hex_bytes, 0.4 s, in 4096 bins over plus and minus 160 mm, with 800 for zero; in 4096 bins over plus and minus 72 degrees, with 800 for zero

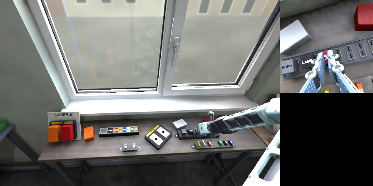R 394 714 520, -2 86 50, 100 -1 5, 8. Base. Camera 777, 0 60 80, 100 0 0

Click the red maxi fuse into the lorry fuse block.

7BD7FF850800800800FFF800800800
